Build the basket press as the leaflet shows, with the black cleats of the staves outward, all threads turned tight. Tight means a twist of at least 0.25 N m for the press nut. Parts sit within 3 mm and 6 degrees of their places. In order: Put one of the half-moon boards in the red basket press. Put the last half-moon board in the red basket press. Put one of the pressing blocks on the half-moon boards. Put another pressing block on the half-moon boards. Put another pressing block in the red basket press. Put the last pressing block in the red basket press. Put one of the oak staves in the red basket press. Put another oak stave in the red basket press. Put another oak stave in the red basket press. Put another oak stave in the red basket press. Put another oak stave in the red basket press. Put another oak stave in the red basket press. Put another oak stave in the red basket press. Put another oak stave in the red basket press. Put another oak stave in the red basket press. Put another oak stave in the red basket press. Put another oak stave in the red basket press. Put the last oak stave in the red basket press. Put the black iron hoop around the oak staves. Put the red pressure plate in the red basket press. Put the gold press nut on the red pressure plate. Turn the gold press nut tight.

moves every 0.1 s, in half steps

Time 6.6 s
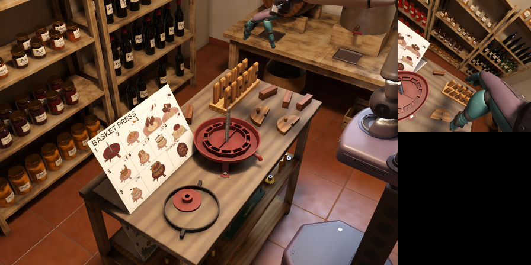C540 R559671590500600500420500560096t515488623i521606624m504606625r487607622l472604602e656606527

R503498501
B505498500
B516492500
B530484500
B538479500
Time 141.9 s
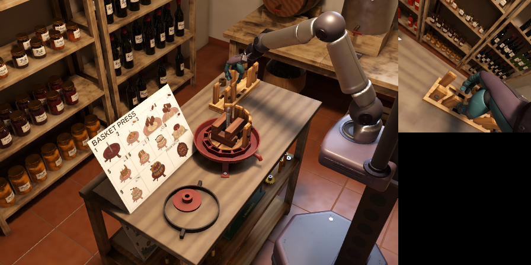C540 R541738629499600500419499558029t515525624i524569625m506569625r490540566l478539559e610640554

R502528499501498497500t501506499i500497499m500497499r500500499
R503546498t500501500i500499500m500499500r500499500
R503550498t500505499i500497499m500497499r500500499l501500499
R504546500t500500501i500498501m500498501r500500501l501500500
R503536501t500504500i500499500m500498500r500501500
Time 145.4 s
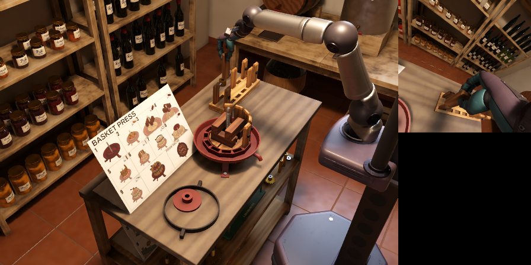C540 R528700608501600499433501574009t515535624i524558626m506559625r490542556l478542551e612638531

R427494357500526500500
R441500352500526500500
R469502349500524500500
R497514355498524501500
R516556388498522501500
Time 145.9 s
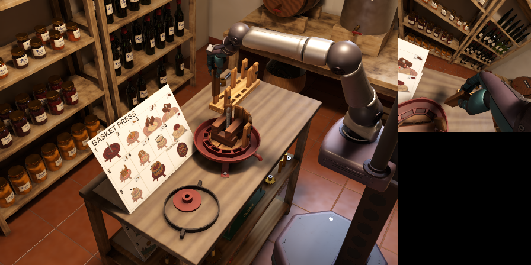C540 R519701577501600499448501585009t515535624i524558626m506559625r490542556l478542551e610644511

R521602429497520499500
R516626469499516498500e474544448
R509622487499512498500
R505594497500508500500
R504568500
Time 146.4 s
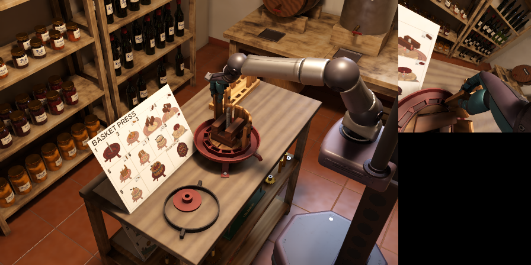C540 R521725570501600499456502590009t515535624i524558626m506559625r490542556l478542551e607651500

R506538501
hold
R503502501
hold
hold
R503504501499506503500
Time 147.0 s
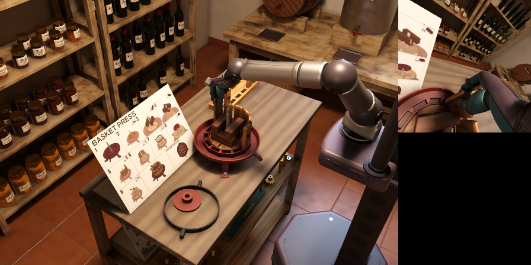C540 R521728570501600499457502590009t515535624i524558626m506559625r490542556l478542551e606653499

R503510501500510507500
R503518501
R503520501500506504500
R503522501
R503524501
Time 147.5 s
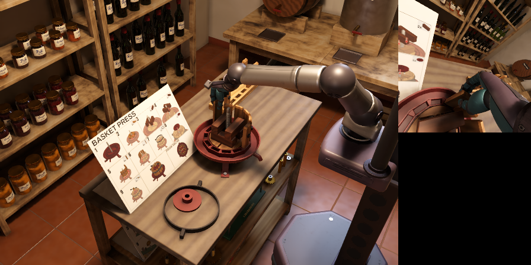C540 R521732570498600499461500592009t515535624i524558626m506559625r490542556l478542551e604655497

R503526501
R503526501
R503520501
R503514501
hold
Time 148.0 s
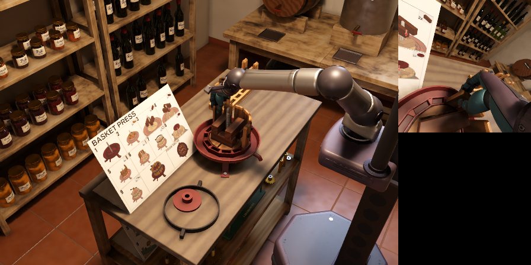C540 R521737570498600499461500592009t515535624i524558626m506559625r490542556l478542551e603657497

hold
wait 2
Rt500509497i499495498m500496498
Rt499500500i500499500m500499500
Rt500498500i500502500m500502500
Rt500496500i500505500m500504500
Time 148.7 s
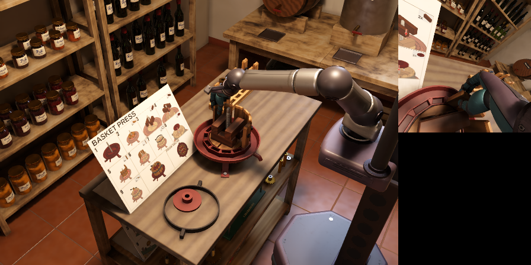C540 R521737570498600499461500592011t514533625i524559626m506560625r490542556l478542551e603657497

Rt501495500i500507500m500507500r500499502l500499501
Ri500506500m500505500r500497503l501497503
Ri500503500m500502500r500499506l500499504
Rr500499504l500499503
R503486501i500499500r500500503l500501504
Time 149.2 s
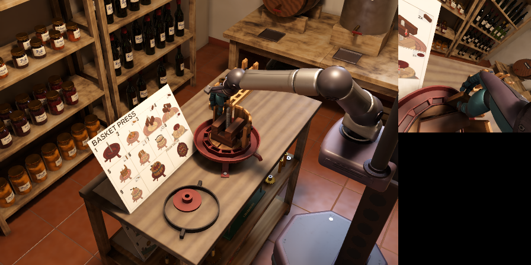C540 R521737570498600499461500592022t515528625i524566626m506566625r490540561l478540555e603657497

R503466501r500500502l501499504
R503434508500496500500t500496500i500503500m500504500r500500502l501499504
R505404518500492500500r500500502
R504396550500484500500r500500502
R505416589500478500500r500500502
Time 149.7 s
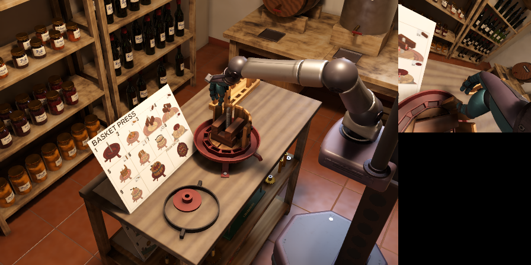C540 R521724573498600499458500591029t515525625i524568626m506569625r490540564l479539559e607651501

R505448627502470499500
R506478646502466499500e483464618
R504496652502462499500e479474627
R506510653502460499500e479484634
R507526648503460501500
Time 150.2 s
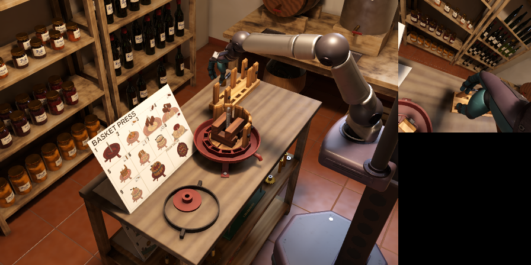C540 R521719602500600499437501577029t515524625i524569626m506570625r490540565l479539559e604643525

R507546640501462502500
R506566617501468502500
R504580588501474502500
R503582553501480502500
R502568525501486502500
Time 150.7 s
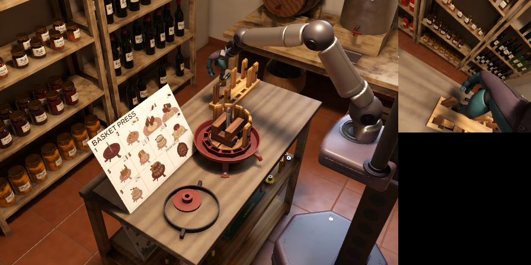C540 R522732626500600500421500561030t515524625i524569626m506570625r490540565l479539559e600646550

R504546510
R504524502500496500500
hold
hold
hold
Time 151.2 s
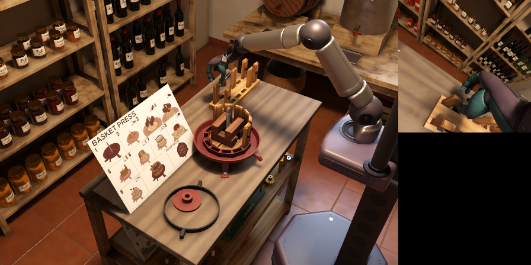C540 R522738627500600500418500558030t515524625i524569626m506570625r490540565l479539559e600647554

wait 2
R502512499t500502500i500498500
R502528499m500498500
R502546499
R503552501t500503500i500498500m500496500
R504546500t500506499i500496499m500498499
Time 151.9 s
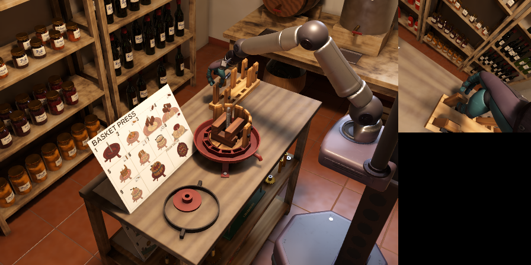C540 R522744627501600500418500558025t515527625i524567626m506567625r490540565l479539559e598649556

R503536498499498503500t500501500i500498500m501500500
R503520501t500501500m500499500
R503508501t500499500i500501500
R503500501500500500500
Rt500505500i500494500m500495500
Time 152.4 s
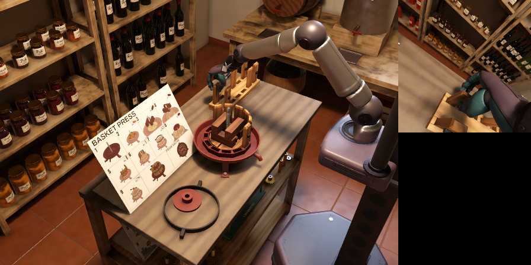C540 R522749627500600500418500557021t515529624i524565625m506565625r490540565l479539559e598650559

Ri500495500
Ri500495500m500495500
Rt500505500i500494500m500495500
Rt500500499i500494500m500495500
Rt500502499i500499499m500499499
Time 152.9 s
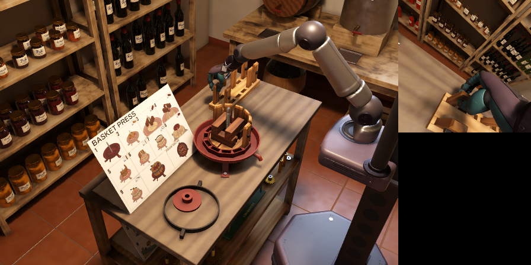C540 R522749627500600500418500557011t515532625i524558626m506559626r490540565l479539559e598650559

Rt501509497i499497498m500498498r500501499l500500499
Rt502518495i498496498m500496498r500500497l500500497
Rt502520494i498493497m500493497l501500497
Rt501517494i498491497r500500497
Ri499490496m499491496r500500497l501501498
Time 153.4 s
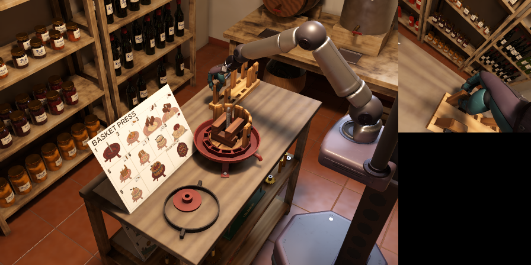C540 R522749627500600500418500557009t515535624i523559626m507560625r490540562l479539557e598650559

Rl501500498
Rr500500497l500500498
Ri498491497r500500497l500500498
R503494501
R503476501r500501498l500501498
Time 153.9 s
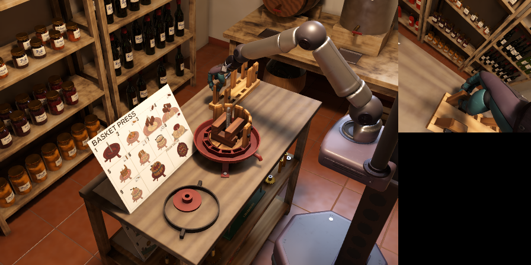C540 R522749627500600500418500557009t515535624i524559625m506559625r490540559l479540553e598650559

R503450501e505490478
R502414496
R496386486m500492497r499501499l500501499
R484380460
R471392428
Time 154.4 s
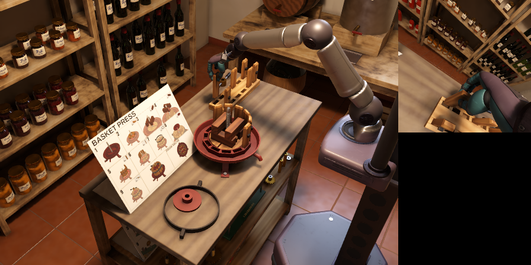C540 R521732625500600500418500557009t515535624i524559625m506559625r490541557l478541552e601646552

R456428395r500501499l500501499
R445460374
R441484364499500498500
R441494360e484514415
R447498358
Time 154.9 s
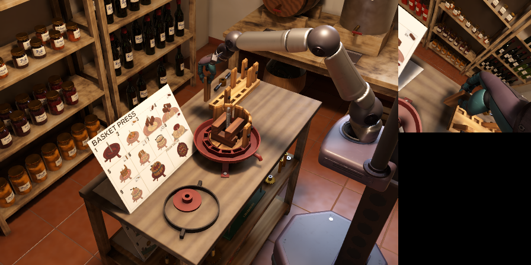C540 R509723599500600500418500557009t515535624i524559625m506559625r490542556l478542551e601644535

R458500356499500498500
R481498355
R509500361
R540504384
R558512416
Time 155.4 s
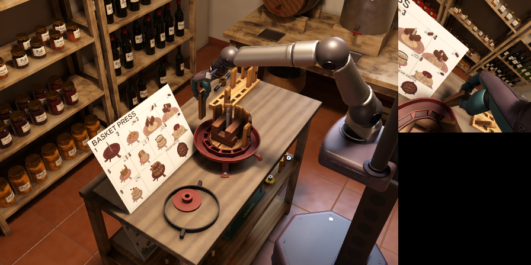C540 R506723569501600500418501557009t515535624i524559625m506559625r490542556l478542551e605644518

R551524453
R532532480
R513526494
R504514500
hold
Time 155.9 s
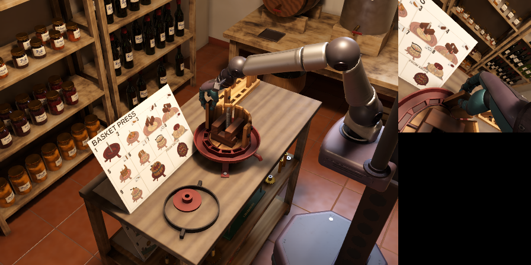C540 R512728563501600499418501557009t515535624i524559625m506559625r490542556l478542551e610643514

hold
hold
R503504498504502500500
R504510495508504502500
R504516495
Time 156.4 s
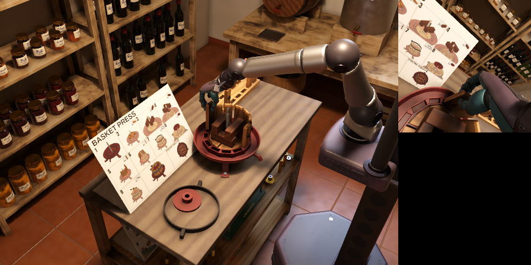C540 R512729563501600501419500558009t515535624i524559625m506559625r490542556l478542551e609643513

R503518498
R503522501
R503526501
R504526500
R504526500
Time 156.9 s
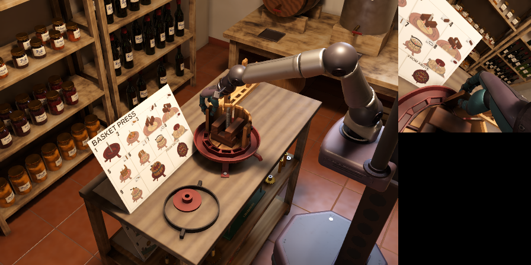C540 R512735563501600503419499559009t515535624i524559625m506559625r490542556l478542551e608645511

R503520501
R503514501
hold
hold
R503498501
Rt502516495m499491496r500501500
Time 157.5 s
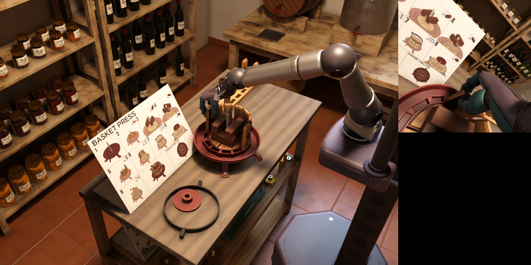C540 R512737563501600503419499559009t515535624i524559625m506559625r490542556l478542551e606646511

hold
Rt502512496i499493498m500493497
Rt500504499i500498499m500498499
Rt500499500i500501500m500502500r500499500
Rt500497500i500504500m500504500
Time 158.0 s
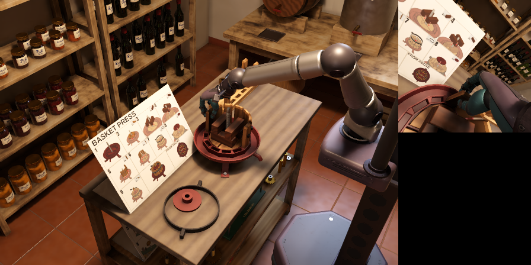C540 R512737563501600503419499559011t515533624i524559625m506560625r490543556l478542551e606646511

Rt500496500i500505500m500505500
hold
Ri500503500m500503500r500499502l500499502
Rr500499504l500499503
R503494501t500499500l501498506e499504491
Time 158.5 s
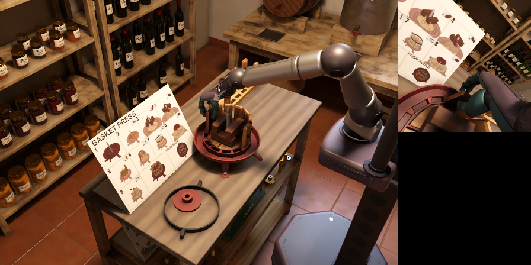C540 R512737563501600503419499559020t515530624i524565625m506565625r490541559l478541553e606646511

R503474501r500499506l500499504
R505450504t500495500i500504500m500504500
R510418522r500500504l500500502
R519402548r500500502
R531410585r500500502
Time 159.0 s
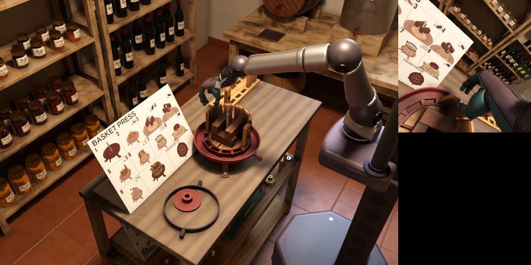C540 R514724567500600503419499559029t515525624i524568625m506569625r490540565l478540558e610643512

R541434616l500500501
R549462640
R550480648498500501500
R553490649l501499501
R553494649498498501500e493494583
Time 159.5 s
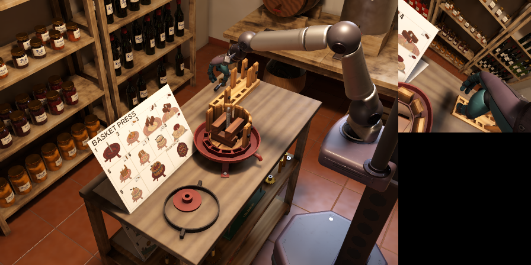C540 R523718596500600502419499559029t515525624i524569625m506569625r490540566l478539559e614637529

R553496649
R551498650l500500501
R551500650498500501500
R554500651
R554506651
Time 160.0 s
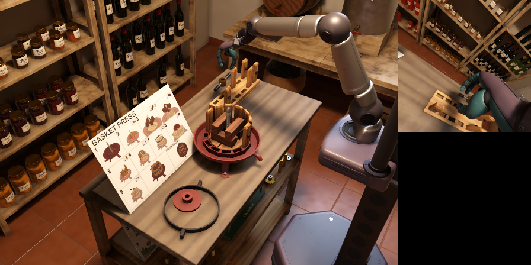C540 R534718628500600501419500558029t515525624i524569625m506569625r490540566l479539560e611638547

R552518647
R549538640e477540598
R545558630498500501500e476546596
R537574602
R528582573
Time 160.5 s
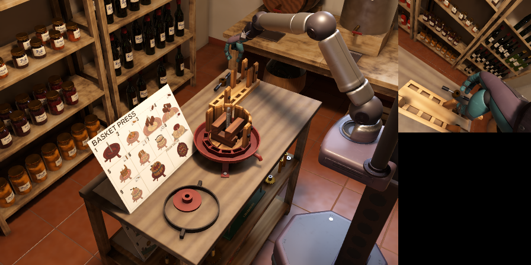C540 R543728655500600500419500558029t515525624i524569625m506569625r490540566l478539560e607646567

R515574538
R508558516
R505534504
hold
hold
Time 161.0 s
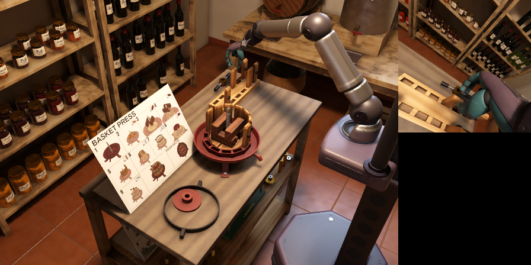C540 R544738659500600500419500558029t515525624i524569625m506569625r490540566l478539560e606650574

hold
hold
R502512499t500503500i500498500m500499500
R502528499t500509498i499496499m500496499r500500499l500500498
R502546499500498500500t500504499i499498499m500498499r499500500l501500500
R502552499t501508498i499496499m500496499r500501498l501500498
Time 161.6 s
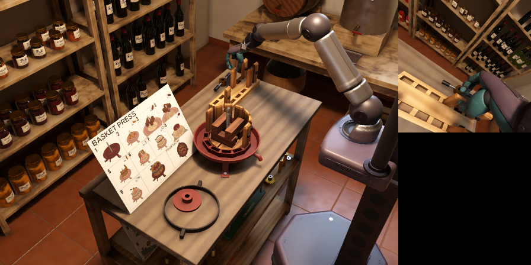C540 R544743659500600500418500558020t515531623i523566625m506566624r490540565l479539559e606651575

R503548498t500498500i500501500m500500501r500500501l500500501
R503536498t500504499i500498500m500497499r500500499l500500499
R503522498t501509498i500495499m500495498r500500497l500500498
Rt501513497i500493499m500494498r500500497
Rt500494502i501503501m500503501r500500502l500500501
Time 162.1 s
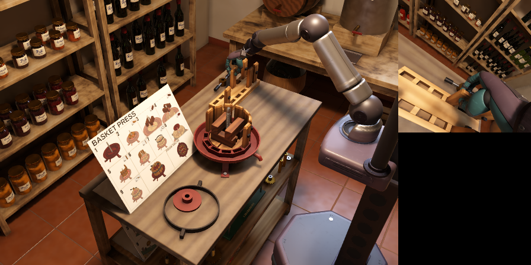C540 R544749659500600500418500557010t516537622i523562624m506562624r490540562l479539557e605653578

Rt499497501i500502500m500501501r500500503
Rt500503499i499498499m500498499r500501500l500501500
Rt501514496i499493498m500492498r500500497l501500497
Rr500500497l501501497
Rt501510497r500500497l501501498
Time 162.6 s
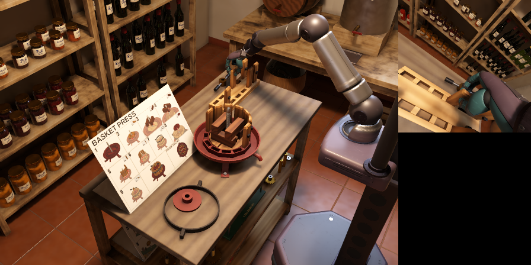C540 R544749659500600500418500557010t516537623i523562624m507562624r490540562l479540556e605653578

Rt501510497i499494499m499494498r500500497l500500498
Rl500500498
Ri499493499r500500497l500500498
R502494499t501512496m500494498l500501498
R501474502
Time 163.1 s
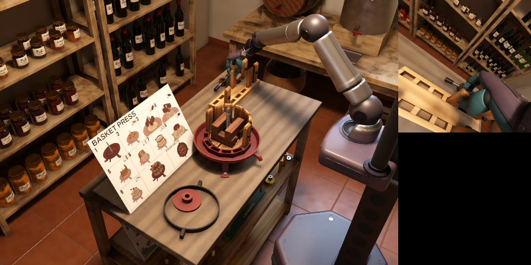C540 R544749659500600500418500557009t516536623i523561625m506561624r490540558l479541553e605653578

R500448500500498500500t501513496m500493498r500501498l500501498
R500410496500496500500
R496384486500494500500e509470459
R483378459500492500500i499492497r499501499
R464394426499490498500
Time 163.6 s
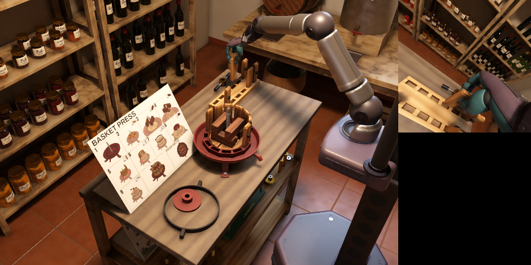C540 R542729655500600500416500554009t516536623i523561625m506561625r490542556l478541551e607648572

R447430391499486498500
R438462373499484498500i499493498r500502499
R434486364500482500500
R432496361500482500500
R432498361500480500500
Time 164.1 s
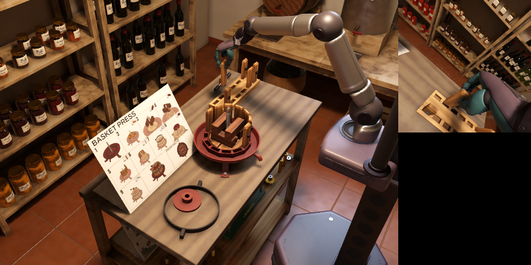C540 R528723628501600500410500544009t516536623i523561625m506560625r490543556l478542551e609641557

R432498361499480498500e493492441
R435498361499480498500e489496443
R434498360499480498500e489500445
R434500360500480500500e489502450
R432498361498478501500e487506454
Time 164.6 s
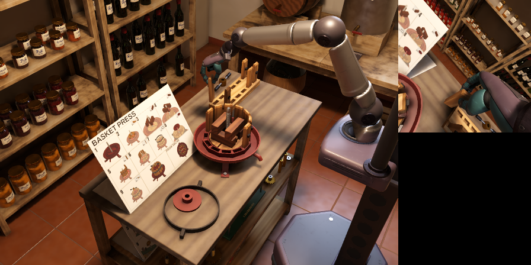C540 R514723599502600500405501530009t516536623i523561625m506560625r490543556l478542551e607640545

R433498362498480501500
R433498362498480501500
R437498360500482500500
R444498360500482500500
R469498359500482500500
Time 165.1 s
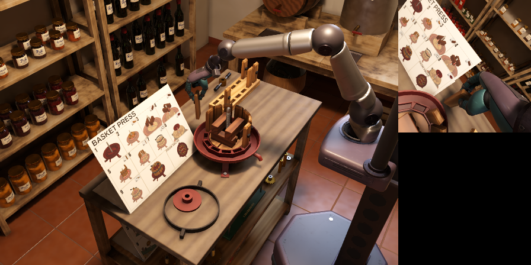C540 R499723569502600500401502516009t516536623i523561625m506560625r490543556l478542551e604642535

R500500367500484500500
R542504402498488501500
R569510444498490501500
R563522479
R542530495
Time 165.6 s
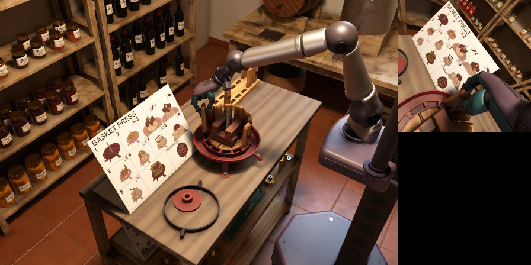C540 R507724553501600500400501509009t516536623i523561625m506560625r490543556l478542551e612638530

R516528499
hold
hold
hold
R504502500501498502500
R504508500501494502500
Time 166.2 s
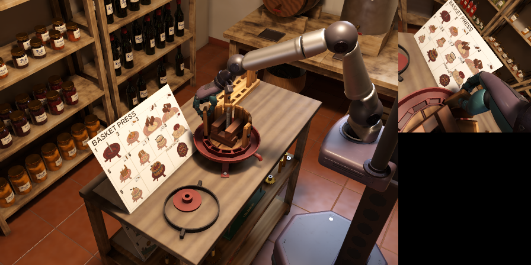C540 R509728553501600500400501508009t516536623i523561625m506560625r490543556l478542551e612638531

R504514500
R503518501
R503522501e489506498
R503526501e488508496
R504526500
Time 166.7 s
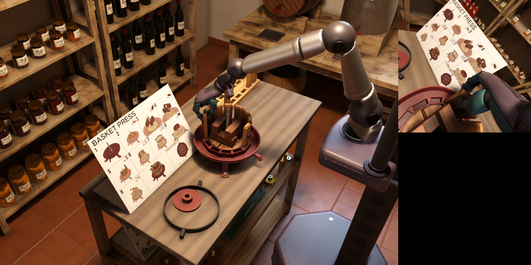C540 R509733553501600500400501506009t516536623i523561625m506560625r490543556l478542551e610638532

R504526500
R503520501
R503514501
hold
hold
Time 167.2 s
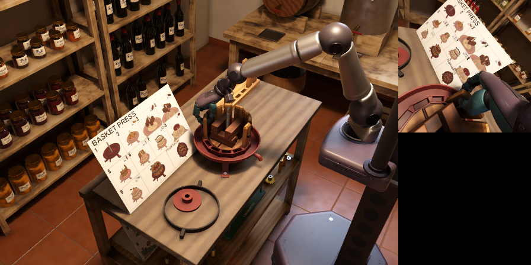C540 R509737553501600500400501506009t516536623i523561625m506560625r490543556l478542551e609640532

hold
R503498501t500510497i500495499m500495498
Rt500503499i500498499m500498499
Rt500499500i500501500m500501500
Rt500497500i500503500m500503500
Ri500503500m500503500
